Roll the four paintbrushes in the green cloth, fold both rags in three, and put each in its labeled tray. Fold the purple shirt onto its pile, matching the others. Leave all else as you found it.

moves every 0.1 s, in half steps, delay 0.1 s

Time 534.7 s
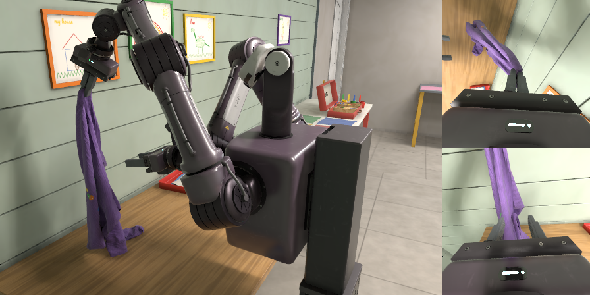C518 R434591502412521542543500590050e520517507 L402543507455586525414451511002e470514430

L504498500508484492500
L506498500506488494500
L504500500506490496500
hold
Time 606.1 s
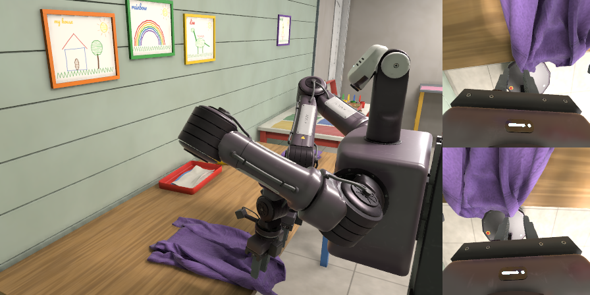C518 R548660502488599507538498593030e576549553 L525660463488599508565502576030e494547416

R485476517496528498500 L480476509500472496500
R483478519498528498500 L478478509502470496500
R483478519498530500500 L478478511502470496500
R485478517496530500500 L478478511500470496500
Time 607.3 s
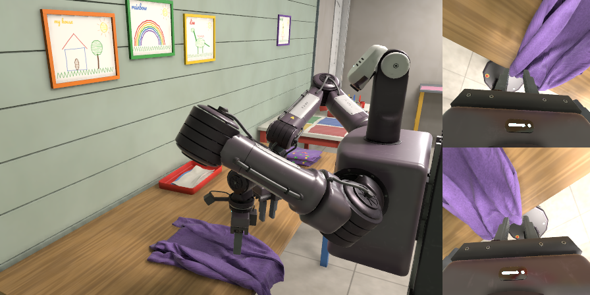C518 R536645514495600503587503549030e588547559 L510645470495600504504497600030e494544404

R481486517498530500500 L476484511500470498500
R481490519498530500500 L476488513500470498500
R479492519498530498500 L474492513500470498500
R477492519498530498500 L474494513500470498500
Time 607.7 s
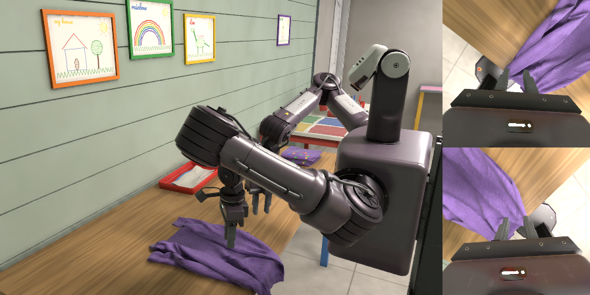C518 R532643518496600503596503528030e589546559 L504642473496600502481497598030e494544404

R477494519500530500500 L474494513500468498500
R479494519500532500500 L474492513500468500500
R479492519498532500500 L474492513500470500500e503500514
R479492519498530500500 L474492513500470498500
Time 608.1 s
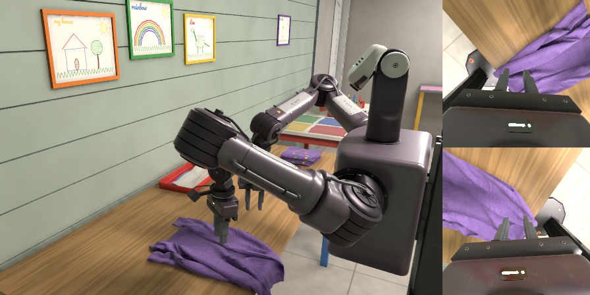C518 R526641523498600502600502504030e587547559 L498641476497600501458497591030e493545405

R479494519500530498500e486500493 L475492515500470498500
R477494517500532498500e482498491 L474494513500468498500
R477492517498532500500 L474494513500468500500
R479492519498530500500 L474494513500470500500
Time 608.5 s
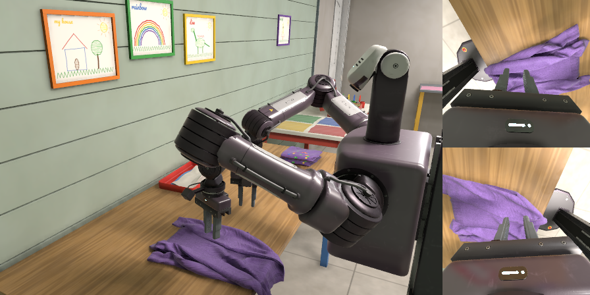C518 R521640527499600502598501480030e585548558 L492640479498600501437498578030e493546408

R479494521500530500500 L474494513500470498500
R477494519500530500500 L475492515500468498500
R477494517498530500500 L474492513500468498500
R481494517498530500500e484496489 L476494511500472500500
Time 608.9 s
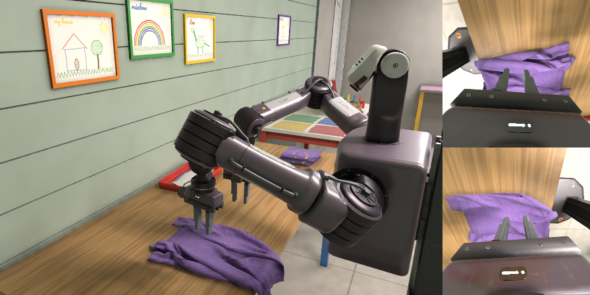C518 R515639531500600501591501458030e583549557 L486639483500600500420500561030e493547411

R488494510500518500500e487490486 L486496507502484500500
hold
R504498498500500500500
hold
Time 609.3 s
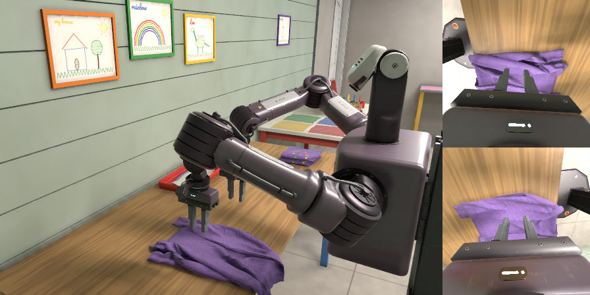C518 R513638533500600500586500448030e581548556 L483638484500600501415500552030e492548412

R502500498
hold
hold
R502500498
R502500498
